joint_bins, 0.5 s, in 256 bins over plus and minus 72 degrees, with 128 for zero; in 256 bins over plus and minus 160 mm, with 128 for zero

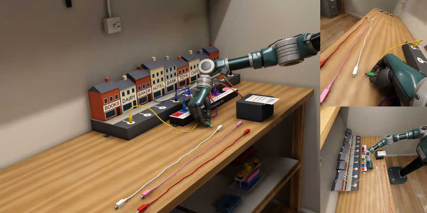R joints 65 14 -73 47 106 -72 -54, 586 31 17, -32 5 -95, 15 99 0, 0, tips 12 36 124, 16 58 125, 7 43 70, -9 40 60, -21 39 55. Torso joints 693. Base. Camera -160 1148 550, 62 -71 -32, -77 -64 -8

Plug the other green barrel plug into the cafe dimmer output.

128 128 128 128 128 128 128 26 128 121 129 127 135 129 128 128 130 128 128 130 128 128 130 128 128 128 128
